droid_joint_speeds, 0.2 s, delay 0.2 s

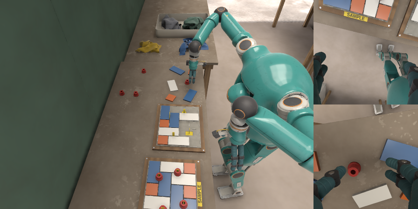R joints 67 102 -66 135 93 -72 -24, 305 -344 79, 0 0 -100, 27 96 0, 66, tips 0 -42 145, 12 41 147, -12 41 147. L joints 83 101 -43 121 -62 105 -43, 322 346 284, 0 0 -100, 0 -100 0, 126, tips 0 75 145, 12 -74 147, -12 -74 147. Torso joints 475. Base. Camera 600 754 995, -3 -69 -72, -99 9 -5

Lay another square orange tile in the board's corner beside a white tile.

[-0.27, 0.49, -0.22, -0.29, 0.20, 0.39, -0.78, 0.47, 0.000, 0.000, 0.000, 0.000, 0.000, 0.000, 0.000, 0.000, 0.000, 0.00, 0.00, 0.00, 0.00, 0.00, 0.00, 0.00, 0.00, 0.000, 0.000, 0.000, 0.000, 0.000, 0.000, 0.000, 0.000, 0.000, 0.000, 0.000, 0.000, 0.00]
